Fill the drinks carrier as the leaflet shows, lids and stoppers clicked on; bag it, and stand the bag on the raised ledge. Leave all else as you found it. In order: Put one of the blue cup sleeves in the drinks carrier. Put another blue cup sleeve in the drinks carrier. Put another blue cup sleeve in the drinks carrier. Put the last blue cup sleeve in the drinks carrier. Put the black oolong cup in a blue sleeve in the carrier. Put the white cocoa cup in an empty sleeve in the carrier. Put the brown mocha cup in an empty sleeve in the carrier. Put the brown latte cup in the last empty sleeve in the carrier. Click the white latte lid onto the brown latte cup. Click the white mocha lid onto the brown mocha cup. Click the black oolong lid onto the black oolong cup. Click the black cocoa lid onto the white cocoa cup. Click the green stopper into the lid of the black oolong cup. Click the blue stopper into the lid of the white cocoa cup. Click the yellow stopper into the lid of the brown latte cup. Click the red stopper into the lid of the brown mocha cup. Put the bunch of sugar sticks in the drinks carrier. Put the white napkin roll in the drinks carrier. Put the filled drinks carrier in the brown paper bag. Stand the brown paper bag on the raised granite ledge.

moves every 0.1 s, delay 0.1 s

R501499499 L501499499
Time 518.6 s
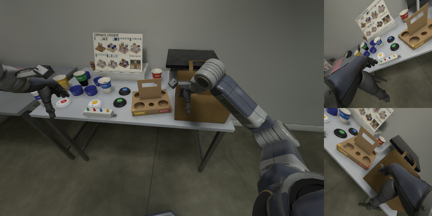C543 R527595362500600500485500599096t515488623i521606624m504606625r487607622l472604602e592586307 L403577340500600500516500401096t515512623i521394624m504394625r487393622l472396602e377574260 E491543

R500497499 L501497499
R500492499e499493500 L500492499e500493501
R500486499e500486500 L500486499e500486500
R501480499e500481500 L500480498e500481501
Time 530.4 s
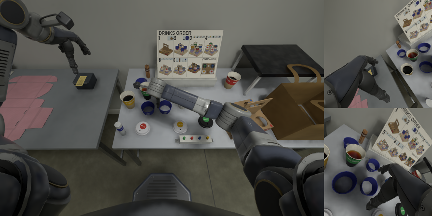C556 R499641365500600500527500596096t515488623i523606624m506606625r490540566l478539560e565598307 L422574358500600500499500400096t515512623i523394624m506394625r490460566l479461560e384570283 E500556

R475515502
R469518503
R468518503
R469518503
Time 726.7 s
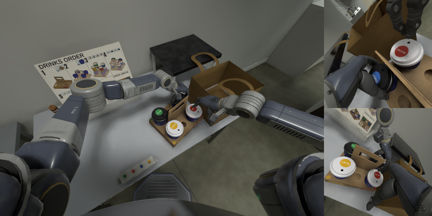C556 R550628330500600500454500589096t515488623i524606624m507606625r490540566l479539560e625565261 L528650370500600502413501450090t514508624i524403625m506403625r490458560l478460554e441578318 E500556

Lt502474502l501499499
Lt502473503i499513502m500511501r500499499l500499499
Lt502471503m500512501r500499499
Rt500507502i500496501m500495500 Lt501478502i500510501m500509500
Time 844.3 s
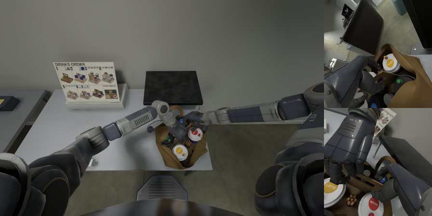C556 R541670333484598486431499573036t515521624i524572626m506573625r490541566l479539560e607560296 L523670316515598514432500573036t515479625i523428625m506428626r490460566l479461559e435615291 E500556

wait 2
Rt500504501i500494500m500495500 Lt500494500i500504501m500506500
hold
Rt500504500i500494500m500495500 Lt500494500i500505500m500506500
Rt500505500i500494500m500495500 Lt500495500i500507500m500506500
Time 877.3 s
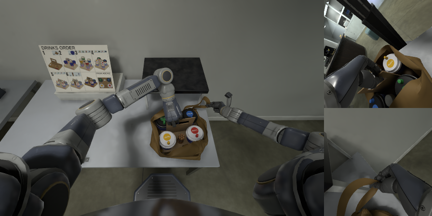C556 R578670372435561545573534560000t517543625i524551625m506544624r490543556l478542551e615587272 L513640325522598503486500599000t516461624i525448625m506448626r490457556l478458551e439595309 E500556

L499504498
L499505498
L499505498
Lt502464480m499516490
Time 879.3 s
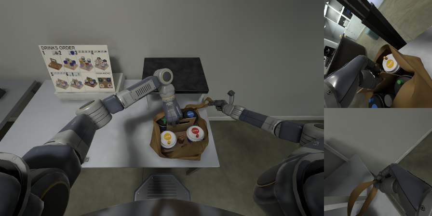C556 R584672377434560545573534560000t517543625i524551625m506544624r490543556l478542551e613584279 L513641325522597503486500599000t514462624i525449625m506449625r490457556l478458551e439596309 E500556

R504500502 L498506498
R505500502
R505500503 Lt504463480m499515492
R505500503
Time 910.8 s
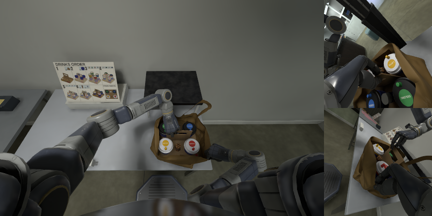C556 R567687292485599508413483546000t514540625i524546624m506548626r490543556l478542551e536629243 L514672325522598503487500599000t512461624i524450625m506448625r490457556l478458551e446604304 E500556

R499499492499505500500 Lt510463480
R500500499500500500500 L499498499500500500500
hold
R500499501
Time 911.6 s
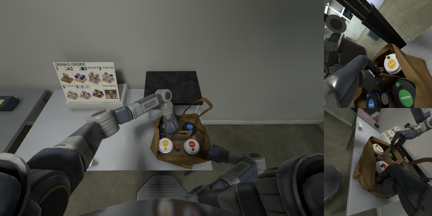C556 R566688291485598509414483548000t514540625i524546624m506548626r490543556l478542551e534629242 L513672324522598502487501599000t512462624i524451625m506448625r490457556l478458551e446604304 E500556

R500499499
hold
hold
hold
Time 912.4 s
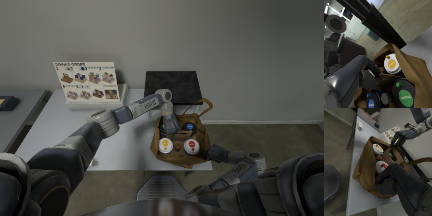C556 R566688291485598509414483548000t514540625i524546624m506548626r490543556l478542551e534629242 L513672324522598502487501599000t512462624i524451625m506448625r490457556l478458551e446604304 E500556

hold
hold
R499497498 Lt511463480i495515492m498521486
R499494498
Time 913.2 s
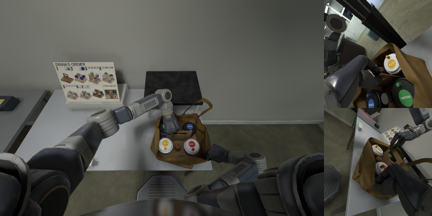C556 R566685291485598509414483548000t514540625i524546624m506548626r490543556l478542551e533629242 L513671324522598502487501599000t512462624i525451625m506448625r490457556l478458551e446604304 E500556

R499492498
R499492498
R498492498
R498492498
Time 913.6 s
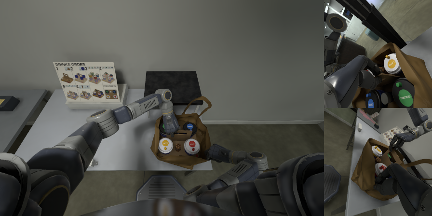C556 R565683291485598509414483548000t514540625i524546624m506548626r490543556l478542551e532628242 L513671324522598502487501599000t512462624i525451625m506448625r490457556l478458551e445604304 E500556

R498492499
R500500499 L499498499
hold
hold
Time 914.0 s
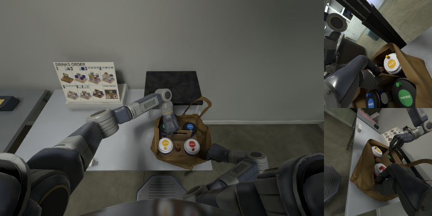C556 R565683291485598509414483548000t514540625i524546624m506548626r490543556l478542551e531628242 L513671324522598502487500599000t512462624i525451624m506448625r490457556l478458551e445604304 E500556

hold
hold
hold
hold
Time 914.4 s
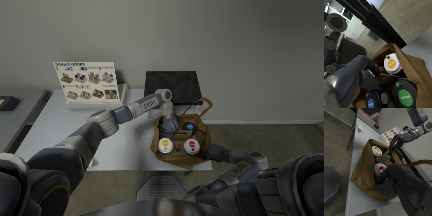C556 R565683291485598509414483548000t514540625i524546624m506548626r490543556l478542551e531628242 L513671324522598502487501599000t512462624i525451624m506448625r490457556l478458551e445604304 E500556

hold
hold
hold
hold
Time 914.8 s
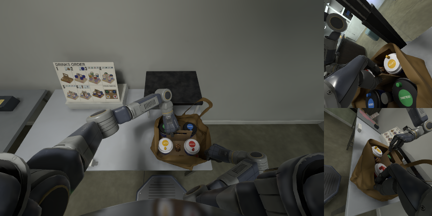C556 R565683291485598509414483548000t514540625i524546624m506548626r490543556l478542551e531628242 L513671324522598502487501599000t512462624i525451624m506448625r490457556l478458551e445604304 E500556

hold
hold
hold
hold
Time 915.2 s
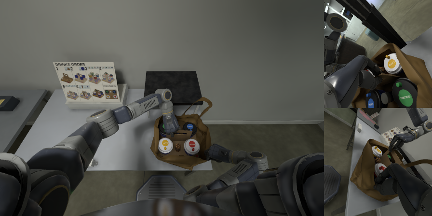C556 R565683291485598509414483548000t514540625i524546624m506548626r490543556l478542551e531628242 L513671324522598502487501599000t512462624i525451624m506448625r490457556l478458551e445604304 E500556

hold
hold
R500497498
R498495498
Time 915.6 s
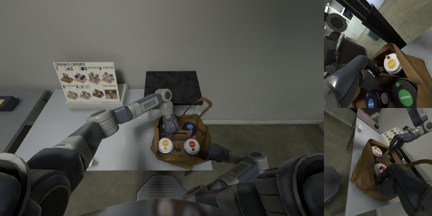C556 R565682291485598509414483548000t514540625i524546624m506548626r490543556l478542551e531628242 L513671324522598502487501599000t512462624i525451624m506448625r490457556l478458551e445604304 E500556

R497495497
R496495496
R496494497
R496493497
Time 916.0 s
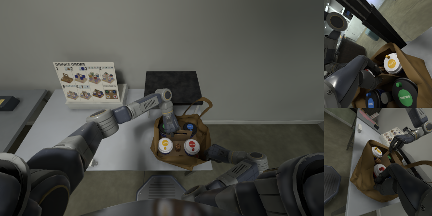C556 R563681290485598509414483548000t514540625i524546624m506548626r490543556l478542551e530628242 L513670324522598502487501599000t512462624i525451624m506448625r490457556l478458551e445604304 E500556

R496493497
R496494497500501500500
R496494497
R497491497500501500500
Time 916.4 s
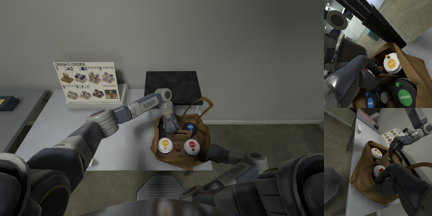C556 R562679289485598509414483549000t514540625i524545624m506548626r490543556l478542551e528627242 L513670324522598502487501599000t512462624i525451624m506448625r490457556l478458551e445603304 E500556

R496491497500501500500 L500501498
R496492498500502500500
R496493498
R497493498500502500500
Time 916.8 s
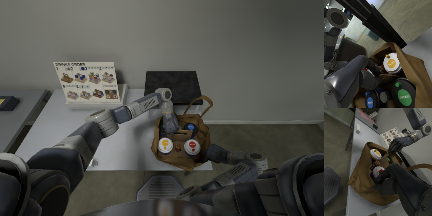C556 R560677289485598510415483550000t514540625i524545624m506548626r490543556l478542551e525626242 L513670324522597502487501599000t512462624i524451624m506448625r490457556l478458551e445603304 E500556

R497493498500502500500
R496493498500502500500
R496493498500502500500
R496492498500502500500
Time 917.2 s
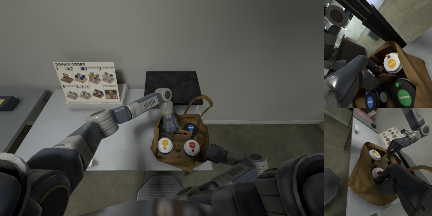C556 R559675289486599510417483553000t514540625i524545624m506548626r490543556l478542551e523625241 L513670324522598502487501599000t512462624i524452624m506448624r490457556l478458551e445603304 E500556

R496492498500503500500
R497492498500503500500
R497493498500503500500e497498495
R496494498500503500500
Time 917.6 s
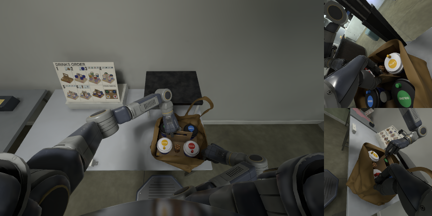C556 R557673289486599510419483556000t514540625i524545624m506548626r490543556l478542551e520624241 L513670324522598502487501599000t512462624i524452624m506447625r490457556l478458551e445604304 E500556

R497496498
hold
hold
Lt512462479i495513493m498522485
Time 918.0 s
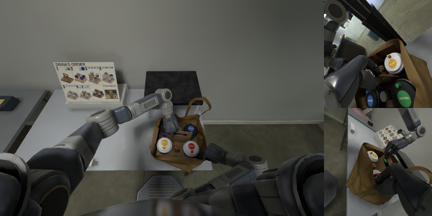C556 R556672288486599510420483558000t514540625i524545624m506548626r490543556l478542551e519623240 L513670324522598502487501599000t512462624i524452624m506447625r490457556l478458551e445604304 E500556

hold
hold
hold
hold
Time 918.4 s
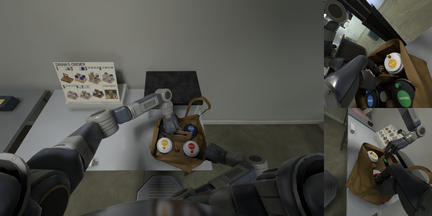C556 R556672288486599510420483558000t514540625i524545624m506548626r490543556l478542551e519623240 L513670324522598502487501599000t512462624i522451624m506447625r490457556l478458551e445604304 E500556

hold
hold
hold
hold
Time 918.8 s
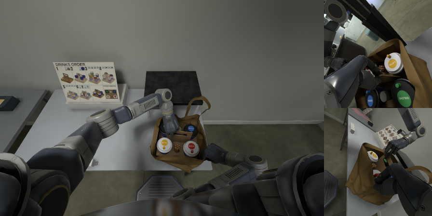C556 R556672288486599510420483558000t514540625i524545624m506548626r490543556l478542551e519623240 L513670324522598502487501599000t512462624i522451624m506447625r490457556l478458551e445604304 E500556

hold
hold
hold
hold
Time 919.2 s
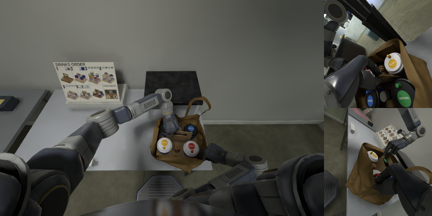C556 R556672288486599510420483558000t514540625i524545624m506548626r490543556l478542551e519623240 L513670324522598502487501599000t512462624i522451624m506447625r490457556l478458551e445604304 E500556

hold
hold
hold
hold
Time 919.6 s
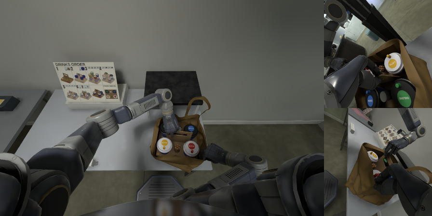C556 R556672288486599510420483558000t514540625i524545624m506548626r490543556l478542551e519623240 L513670324522598502487501599000t512462624i522451624m506447625r490457556l478458551e445604304 E500556

hold
hold
hold
R500504499
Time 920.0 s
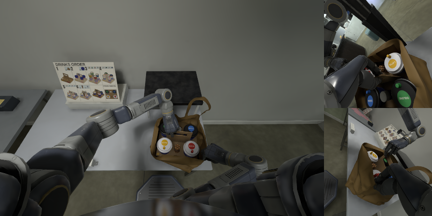C556 R556672288486599510420483558000t514540625i524545624m506548626r490543556l478542551e519623240 L513670324522598502487501599000t512462624i522451624m506447625r490457556l478458551e445604304 E500556

R499508499 Li497513494m498523485
R499506498
hold
Li495510495m498524484
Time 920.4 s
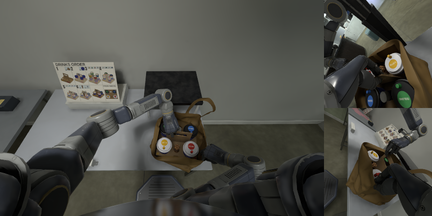C556 R556675288486599510420483558000t514540625i524545624m506548626r490543556l478542551e519623240 L513671324522598502487501599000t512462624i526452624m506447625r490457556l478458551e445604304 E500556

R500499499
hold
Li496512494
hold
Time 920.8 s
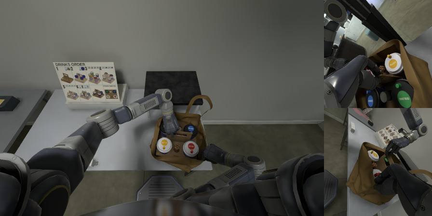C556 R556675288486599510420483558000t514540625i524545624m506548626r490543556l478542551e519623240 L513671324522598502487501599000t512462624i524451624m506447625r490457556l478458551e445604304 E500556

hold
Li494509496
hold
R500497499
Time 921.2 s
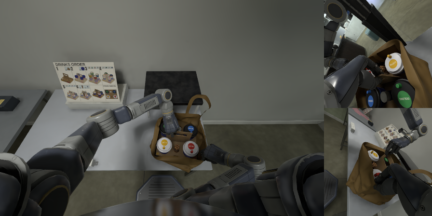C556 R556675288486599510420483558000t514540625i524545624m506548626r490543556l478542551e519623240 L513671324522598502487501599000t512462624i525451625m506447625r490457556l478458551e445604304 E500556

Li495512494
hold
hold
Li497514493
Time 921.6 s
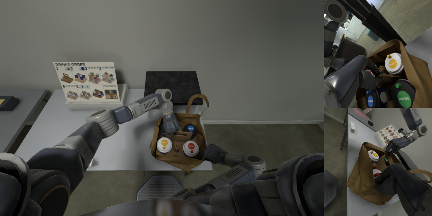C556 R556674288486599510420483558000t514540625i524545624m506548626r490543556l478542551e519623240 L513671324522598502487500599000t511462624i521451625m506447625r490457556l478458551e445604304 E500556

R499501498t506537480i494487493m498484489l500500501
Rt503516492i499502499m500499496r500499504 Li497513494
Rt502491499i501519502m500516499r500497508l500499504 Li494509496
Rt501480500i500523501m500522500r500498505l501498505 Li495511495
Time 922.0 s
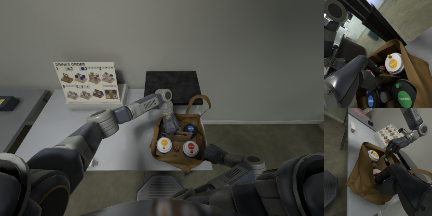C556 R556675288486599510420483558000t514541624i524549624m507551625r490542559l478542552e519623240 L513671324522598502487500599000t512462624i522451625m506447625r490457556l478458551e445604304 E500556

Rt501476501i500520500m499522500 Li498515492
Rt500487501i499512500m500511501r500500502l500500502
Ri499505500m500503500l500500502
Rt500501500i500501500m500499500r500500502
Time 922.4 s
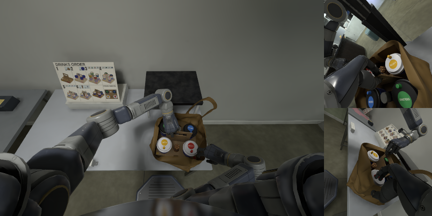C556 R556675288486599510420483558038t515520624i524572625m506574625r490540564l478540557e519623240 L513671324522598502487500599000t512462624i521451624m506447625r490457556l478458551e446604304 E500556

Rr500500502
Rl501500501
R500493499
R500481499 Li498514493
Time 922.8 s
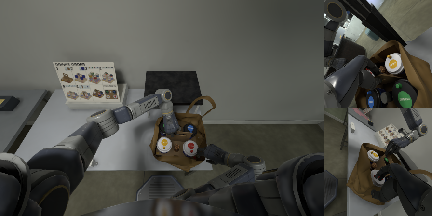C556 R556674288486599510420483558036t515521624i524572625m506573625r490540566l479540558e519623240 L513671324522598502487500599000t512462624i521451624m506447625r490457556l478458551e445604304 E500556

R499472500500501500500l500499501
R497469502499503501500 Li498513494m498524483
R495473507498508501500 Lt511462479i496510495
R492481514497513502500e489495503
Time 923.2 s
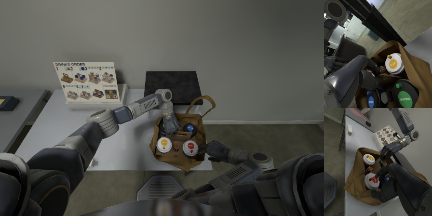C556 R556662290486599510423483561036t515521624i524572625m506573625r490540566l479539559e519623239 L513671324522598502487500599000t513462624i525452624m506447625r490457556l478458551e445604304 E500556

R490489517497516503500e485492504
R490495518496517502500e484491502 Li498513494
R490497518496517502500
R490498517497517502500 Li497511495
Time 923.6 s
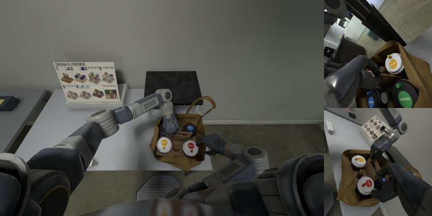C556 R552658298485599507440485579036t515521624i524572625m506573625r490540566l479539559e513620240 L513671324522598502487500599000t513462624i526452624m506447625r490457556l478458551e446604304 E500556

R490498517497517502500 Lt510462479i495506497
R490498517496517502500
R490498517496516502500e483486503 Li495509496
R490498518496516502500e481485505 Li496511495
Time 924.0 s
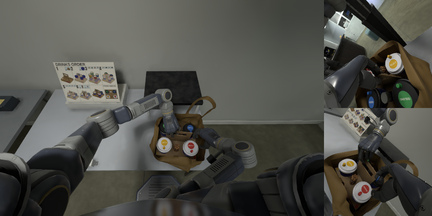C556 R547658306483598505463489592036t515521624i524572625m506573625r490540566l479539559e506615240 L513671324522598502487500599000t512461624i525451625m506447625r490457556l478458551e446604304 E500556

R490498518497517502500
R490498517497517501500
R490497517496517501500e489488497 Li495509496
R490497517496517502500e494493494
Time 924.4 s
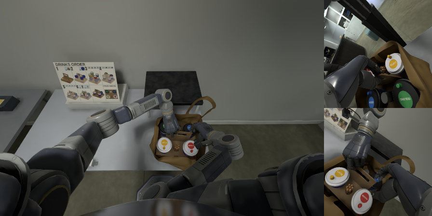C556 R543657314481598503489495599036t515521624i524572625m506573625r490540566l479539559e498608242 L513671324522598502487500599000t512462624i526451624m506447625r490457556l478458551e446604304 E500556

R491501516497515502500e497496494
R492509513498513502500e496495498 Li496511495
R495510509499509501500e496495501
R498505503 Li497512494
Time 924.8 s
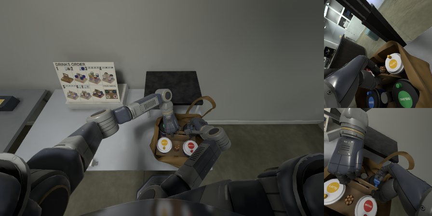C556 R539659321479598503510500599036t515521624i524572625m506573625r490540566l479539559e496605240 L513671324522598502487500599000t512461624i523451625m506447625r490457556l478458551e446604304 E500556

R500501499500501500500
hold
Li495507496
R500499499
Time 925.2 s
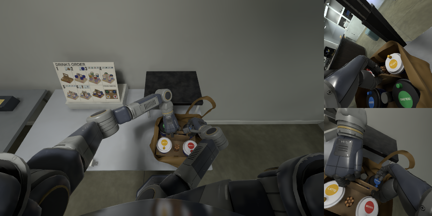C556 R539660322479598503512500599036t515521624i524572625m506573625r490540566l479539559e495604240 L513671324522598502487500599000t513462624i527452624m506447625r490457556l478458551e446604304 E500556

R499500499
R499507498 L500498500500503500500i496511496
R500513498 L500498500500506500500
R500515498 L500498499500507500500
